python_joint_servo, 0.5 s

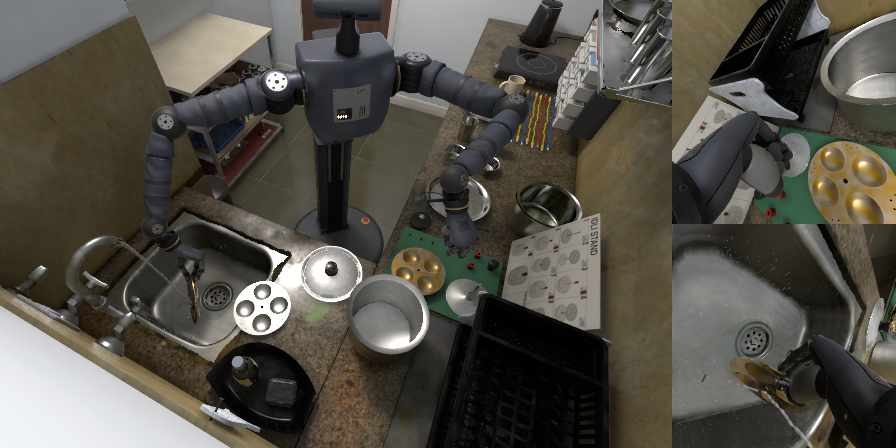R joints 65 86 -113 67 -27 43 2, 382 -635 -10, 60 -25 -76, -21 87 -44, 0, tips 15 41 124, 22 52 124, 5 51 125, -12 49 121, -27 53 108. L joints 92 38 -99 98 55 -69 74, 620 150 204, 0 0 -100, -100 -9 0, 0, tips 21 -44 80, 17 -47 124, 6 -44 75, -10 -40 66, -22 -39 60. Torso joints 770. Base. Camera 1012 -303 1028, -56 16 -81, 26 96 1
right.servo_j([1.134, 1.493, -1.980, 1.170, -0.469, 0.750, 0.041])
right.gripper.move(0.000)
right.move_thumb(0.015, 0.041, 0.124)
right.move_index(0.022, 0.052, 0.124)
right.move_middle(0.005, 0.051, 0.125)
right.move_ring(-0.012, 0.049, 0.121)
right.move_little(-0.027, 0.053, 0.108)
left.servo_j([1.610, 0.658, -1.721, 1.707, 0.958, -1.208, 1.290])
left.gripper.move(0.000)
left.move_thumb(0.021, -0.044, 0.080)
left.move_index(0.017, -0.047, 0.124)
left.move_middle(0.006, -0.044, 0.075)
left.move_ring(-0.010, -0.040, 0.066)
left.move_little(-0.022, -0.039, 0.060)
torso.move(0.770)
base.move(0.000, 0.000, 0.000)

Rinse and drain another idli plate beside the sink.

right.servo_j([1.133, 1.467, -1.971, 1.141, -0.462, 0.764, 0.048])
right.move_thumb(0.015, 0.080, 0.100)
right.move_index(0.019, 0.031, 0.113)
right.move_middle(0.005, 0.041, 0.119)
right.move_ring(-0.011, 0.045, 0.119)
right.move_little(-0.027, 0.054, 0.109)
left.move_index(0.017, -0.047, 0.125)
left.move_middle(0.006, -0.044, 0.074)
